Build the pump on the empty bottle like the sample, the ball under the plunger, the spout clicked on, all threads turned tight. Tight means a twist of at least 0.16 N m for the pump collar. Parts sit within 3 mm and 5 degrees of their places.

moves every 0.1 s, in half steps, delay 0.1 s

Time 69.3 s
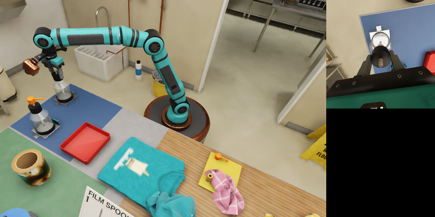C546 R367691481500600500589500455048

R502502501500642500500
R502502501502642501500
R502502501502642501500
R502502501500642500500
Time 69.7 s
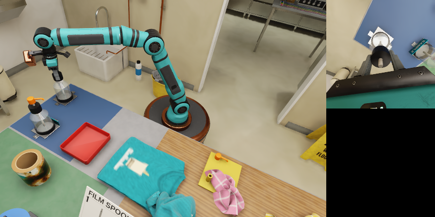C546 R368691481500600500528500404048

R502502501500642500500
R502502501500642500500
R502502501500642500500
R503502503500642500500
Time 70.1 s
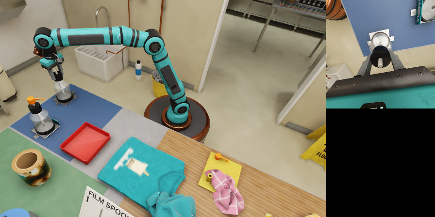C546 R367691481500600500449500414048

R503502503500642500500
R503502503500642500500
R503502503501642498500
R503502503500642500500
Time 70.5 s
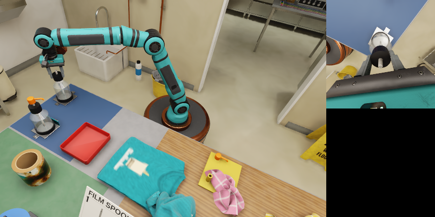C546 R367691481500600500402499479048

R503502503500642500500
R503502503500642500500
R503502503500634500510
R503502503498596499500
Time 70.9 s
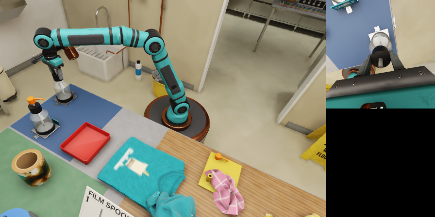C546 R367691481499600500418500557048

R503498503498552499500
R503496503
R503496503500496500500
R503496503500454500500
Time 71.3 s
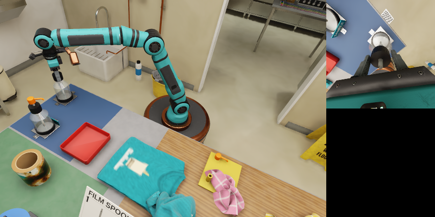C546 R367691481500600500449500586058

R502496501500410500500
R503496500500376500500
R503498500500364500500
R504498501500360500500
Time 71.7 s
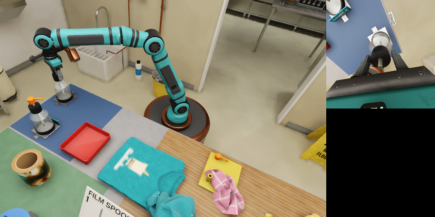C546 R367691481500600500419500559058

R503496503499360502500
R502496501499358502500
R502496501500358503500
R502496501500358503500
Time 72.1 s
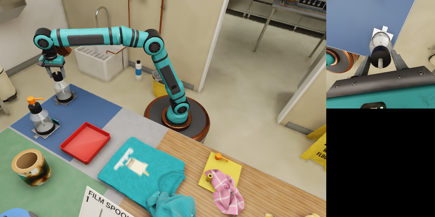C546 R367691481501600499402500481058

R503498503502360501500
R503496503500360500500
R504496501500360500500
R503496500499360502500
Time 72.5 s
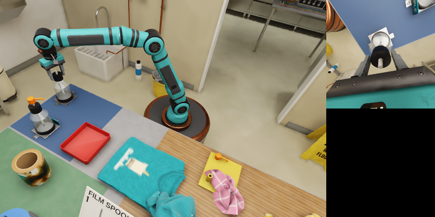C546 R367692481500600500447500415058

R502496501499360502500
R502498501499360502500
R503498503500358500500
R503498503500358500500
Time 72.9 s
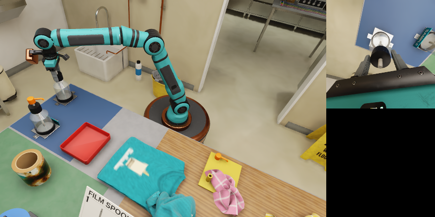C546 R367691481500600500526500403058

R503496503500358500500
R502496501498360499500
R502496501498360499500
R502496501498360499500
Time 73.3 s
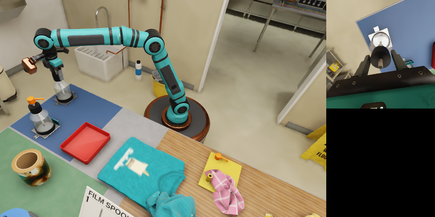C546 R367692481500600500589500454058

R503496503500360500500
R504496501500360500500
R504498501500358500500
R502498501500358500500
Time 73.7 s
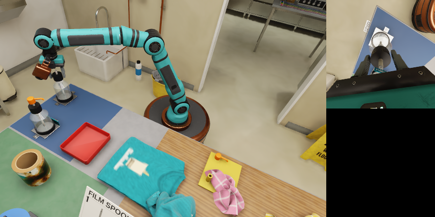C546 R367691481500600500594500533058

R502498501500358500500
R502496501500360500500
R502496501500368500500
R502496501500406500500
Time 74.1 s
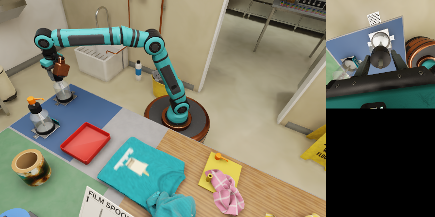C546 R367692481499600500539500592058

R502496501501448498500
hold
R504498501500496500460
R504498501500500500460
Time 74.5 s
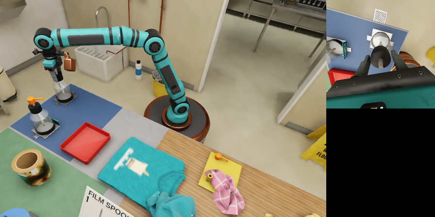C546 R367691481500600500498500600058

R503496503500502500460
R503496503500502500490
R503496503500502500490
R503496503500500500490
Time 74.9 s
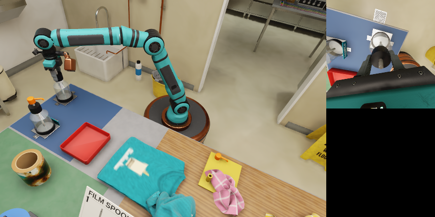C546 R367692481500600500499500600049

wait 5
R504496501500546500500
R504498501500592500500
R504498501500628500500
R504498501500638500500
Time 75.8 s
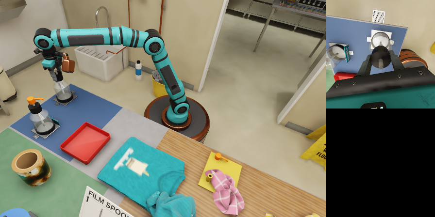C546 R367692481500600500519500598049

R503498503500642500500
R503498503500642500500
R503498503500642500500
R503498503500642500500
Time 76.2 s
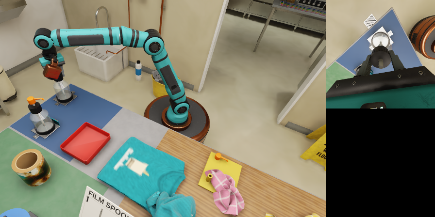C546 R367692481500600500584500554049

R504498501500642500500
R504498501500642500500
R504498501500642500500
R502498501500642500500
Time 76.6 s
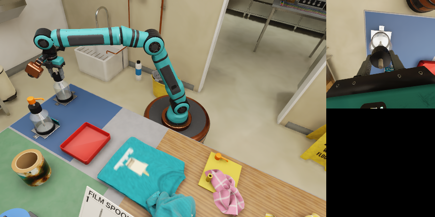C546 R367692481500600500597500475049

R502498501500640500500
R502498501500640500500
R502498501500640500500
R502498501500642500500
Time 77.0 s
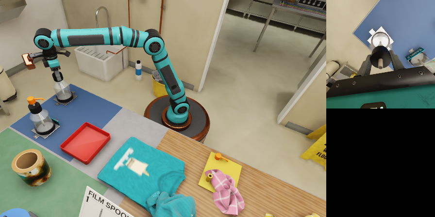C546 R367692481500600500547500412049

R503498503500642500500
R503498503500642500500
R503498503500640500500
R503498503500640500500
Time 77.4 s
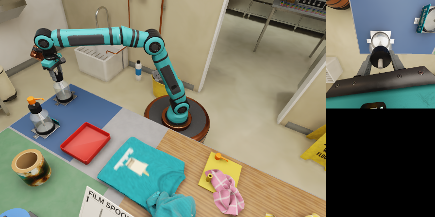C546 R367692481500600500467500406049

R503498503500640500500
R503498503500642500500
R503498503500642500500
R503498503500642500500
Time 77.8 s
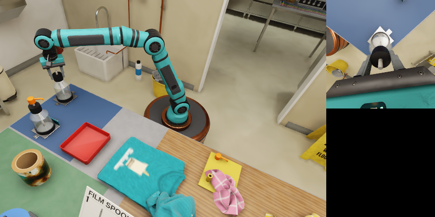C546 R367692481500600500409500459049

R503498503500640500500
R503498503500640500500
R503498503500640500500
R503498503500634500510
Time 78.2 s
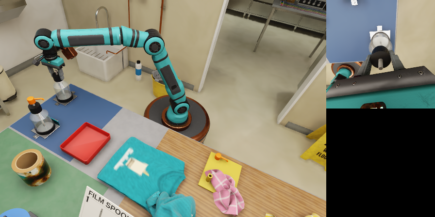C546 R367692481500600500408500539049

R503498503500596500500
R503496503500552500500
hold
R503496500500496500500
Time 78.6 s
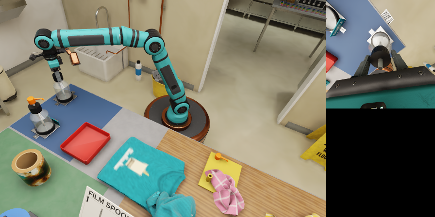C546 R367692481500600500448500585059

R503498500500454500500
R503498500500410500500
R502498501500376500500
R503496503500362500500
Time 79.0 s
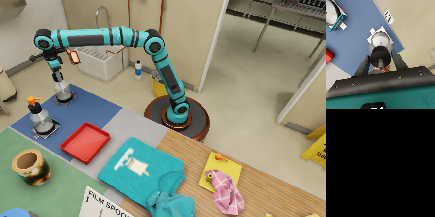C546 R367692481500600500432500574059

R503496503500360500500
R503496503500360500500
R502496501500360500500
R502496501500358500500
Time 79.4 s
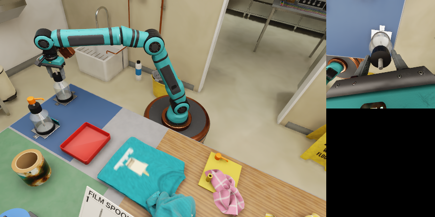C546 R367692481500600500400500502059

R503496500500358500500
R504498501499358502500
R504498501499360502500
R503496503499360502500
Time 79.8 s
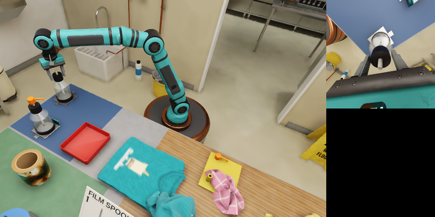C546 R367692481501600500431501428059

R502496501499360502500
R502496501500360500500
R502498501500360500500
R503496503500358500500
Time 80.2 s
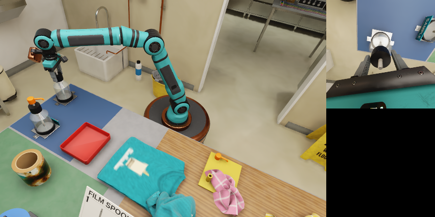C546 R367692481500600500505500400059

R503496503499358502500
R503496503499358502500
R502496501499360502500
R502498501500360500500
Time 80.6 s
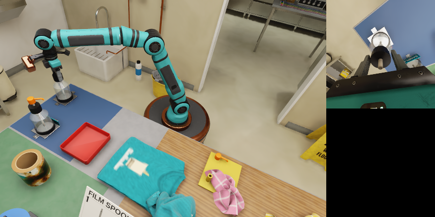C546 R367692481500600500577500436059

R502498501500360500500
R503498503498360499500
R503496503498360499500
R502496501500358500500
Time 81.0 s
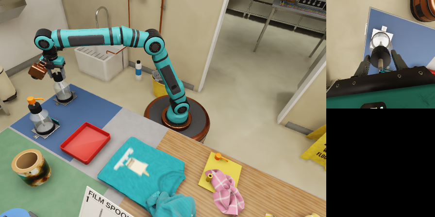C546 R367692481499600500599501513059

R503496500500358500500
R503496500500358500500
R502496501501360498500
R502496501500368500500
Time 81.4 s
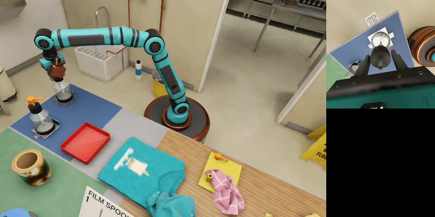C546 R367692481500600500558501582059

R502498501500406500500
R503498503500448500500
hold
R503496503500496500460
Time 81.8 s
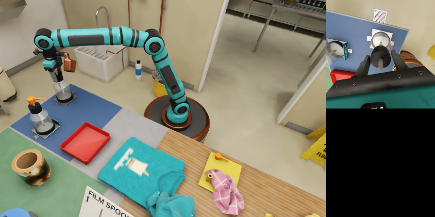C546 R367692481500600499500501600059

R503496500500500500460
R503496503500502500460
R503496503500502500490
R503496503500502500490
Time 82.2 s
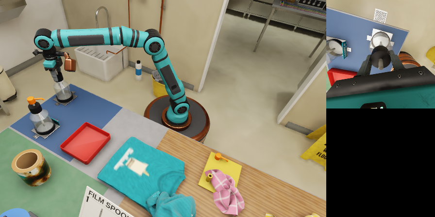C546 R367692481500600500499500600049

R503496503500500500490
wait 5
R503496503500546500500
R503496503500592500500
R503496503500628500500
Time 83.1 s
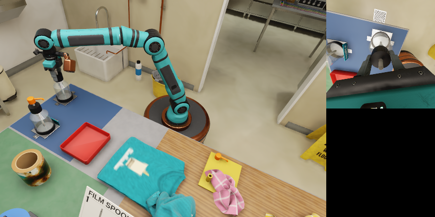C546 R367692481500600500511500599049

R503496503500638500500
R503498503500642500500
R503498503500642500500
R503498503500642500500
